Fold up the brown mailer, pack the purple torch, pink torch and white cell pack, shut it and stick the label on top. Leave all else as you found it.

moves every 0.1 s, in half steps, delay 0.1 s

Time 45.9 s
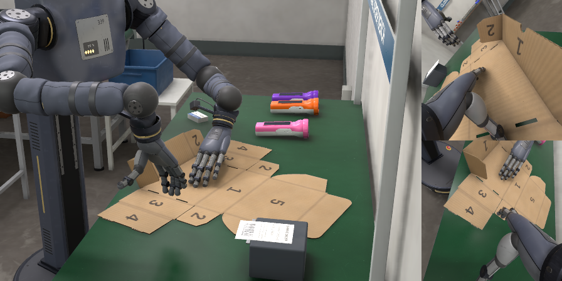C522 R460654550475589461553546571096t516464606i522630607m504630608r487631604l469623584e387601572 L495682637501600498544501590096t517538604i525361602m507351607r486367608l464380588e496642736

R516526468487502505500e524496506
Re505502502
hold
hold
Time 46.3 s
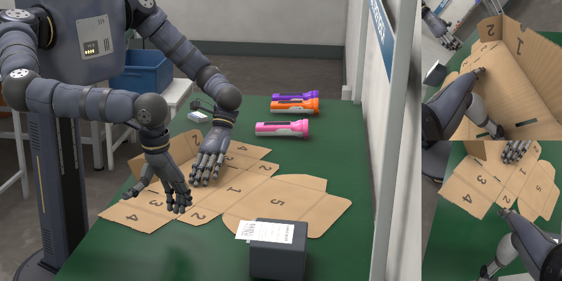C522 R462658544472584454552553566096t516464606i521630607m504630608r487631604l469623584e393601574 L495682637502600498544501590096t517538604i525361602m507351607r486367608l464380588e496642736

Rt504502505i504501501m500496506r497497504l492500501
Ri505507496r496499502
Rt504503504i504507494r497501501
Rt507503503i502508493m500501502r499503499l498500499
